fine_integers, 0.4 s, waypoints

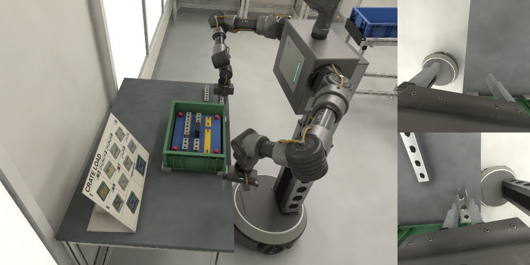R 354 -262 62, 0 0 -100, -100 2 0, 24. L 390 390 113, 0 0 -100, 96 -30 0, 110. Base. Camera 665 1077 1096, -10 -72 -68, -99 9 5
35430,-26171,6152,22033,-22391,50,2432,39004,39034,11264,-25278,-18643,-19,11000,0,0,0

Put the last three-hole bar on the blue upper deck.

37564,-22508,16602,21798,-22675,30,131,39006,39028,11265,-25276,-18642,-16,11000,3,0,1
